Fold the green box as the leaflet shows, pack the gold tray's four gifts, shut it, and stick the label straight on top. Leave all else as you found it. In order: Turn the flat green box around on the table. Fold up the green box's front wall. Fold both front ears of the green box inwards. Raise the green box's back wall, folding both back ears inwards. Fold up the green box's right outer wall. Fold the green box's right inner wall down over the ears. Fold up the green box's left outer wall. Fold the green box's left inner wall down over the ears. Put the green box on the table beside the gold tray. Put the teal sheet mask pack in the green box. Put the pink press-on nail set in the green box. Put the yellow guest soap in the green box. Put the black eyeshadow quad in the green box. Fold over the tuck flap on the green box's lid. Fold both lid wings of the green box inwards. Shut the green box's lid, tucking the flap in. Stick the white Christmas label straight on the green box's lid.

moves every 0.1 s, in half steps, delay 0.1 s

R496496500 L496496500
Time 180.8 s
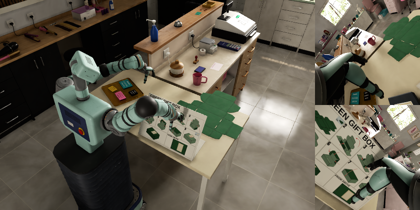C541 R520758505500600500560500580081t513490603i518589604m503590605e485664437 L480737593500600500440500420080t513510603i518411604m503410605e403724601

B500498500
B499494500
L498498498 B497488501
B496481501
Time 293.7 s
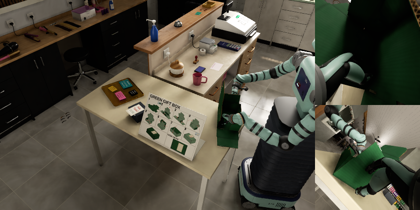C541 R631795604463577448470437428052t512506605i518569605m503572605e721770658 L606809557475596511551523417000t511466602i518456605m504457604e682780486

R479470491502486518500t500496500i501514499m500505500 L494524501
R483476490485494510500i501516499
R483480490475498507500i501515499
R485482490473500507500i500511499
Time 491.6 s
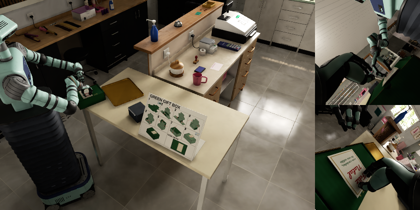C541 R356791620500600500571500570025t513520605i518558605m504558605e357746530 L341781652546553429479584549009t512472604i518450605m503450605e258743676

hold
Rm500504501
hold
Rt502497500
R500506496
R498500498
R496494502
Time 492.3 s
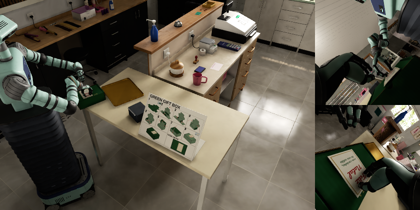C541 R356791620500600500571500570026t513520604i518558605m503559605e357746530 L341780653547553429479584549009t512472604i518450605m503450605e258743676

R491488511
R484486520t499501500m500501500
R476490529m500498499
R476496529t499502500m500497499
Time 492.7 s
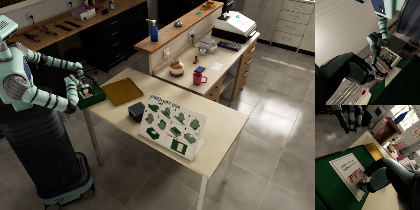C541 R354790623500600500571500570029t514518605i518558605m503562606e356746533 L341780653546553429479584549009t512472604i518450605m503450605e258743676

R484502520e493494525
R491506511
R496510502
R498510498
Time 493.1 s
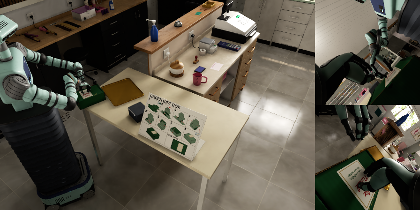C541 R350790628500600500571500570026t513520605i518558605m503559605e354746539 L341780653547553429479584549009t512472604i518450605m503450605e258743676

R498506496
R498508496
Rt499500500
Rm501499500
